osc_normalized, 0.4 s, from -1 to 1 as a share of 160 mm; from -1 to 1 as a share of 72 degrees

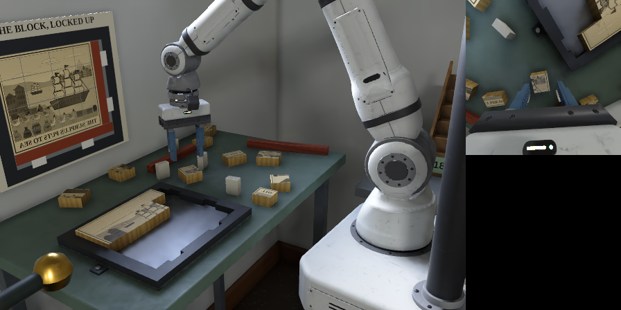R 524 103 73, 1 1 -100, 45 89 2, 55. Base. Camera -201 803 461, 60 -71 -37, -78 -63 -4

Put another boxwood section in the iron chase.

[0.031, -0.066, -0.023, -0.005, 0.006, 0.044, 0.00, 0.000, 0.000, 0.000]
